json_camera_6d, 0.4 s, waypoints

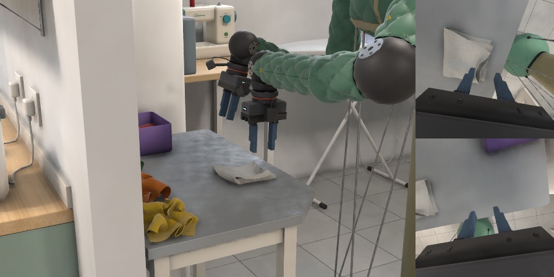R 56 -73 1781, -23 96 17, -43 -26 86, 39. L 144 21 1571, -1 96 28, 90 -11 42, 44. Base. Camera 560, -2 -96 -30
{"right": {"position": [0.056, -0.073, 1.781], "rotation": [-0.871, -0.127, -0.474, -0.432, -0.259, 0.864], "gripper": 0.039}, "left": {"position": [0.144, 0.021, 1.571], "rotation": [-0.432, -0.259, 0.864, 0.902, -0.110, 0.418], "gripper": 0.044}, "base": [0.000, 0.000, 0.000]}

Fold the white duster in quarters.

{"right": {"position": [0.056, -0.072, 1.781], "rotation": [-0.871, -0.127, -0.474, -0.432, -0.258, 0.864], "gripper": 0.039}, "left": {"position": [0.137, 0.075, 1.588], "rotation": [-0.433, -0.264, 0.862, 0.902, -0.137, 0.410], "gripper": 0.045}, "base": [0.000, 0.000, 0.000]}
